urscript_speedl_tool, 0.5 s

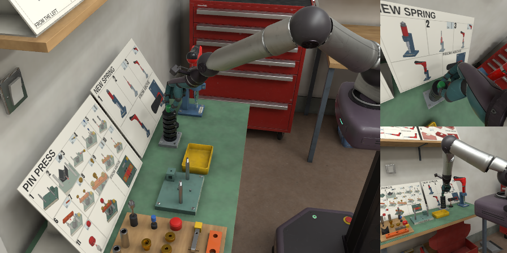R -73 743 1140, -29 94 -18, -52 0 85, 6, tips 14 33 124, 15 63 125, 7 45 62, -10 43 56, -22 41 51. Camera 895, 0 59 81, 100 0 0

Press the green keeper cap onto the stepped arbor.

speedl(in_tool([-0.003, -0.001, 0.006, 0.01, -0.01, 0.00]), a=5)
rq_move(255)
set_thumb([0.000, 0.000, 0.000])
set_index([0.000, 0.000, 0.000])
set_middle([0.000, 0.000, 0.000])
set_ring([0.000, 0.000, 0.000])
set_little([0.000, 0.000, 0.000])
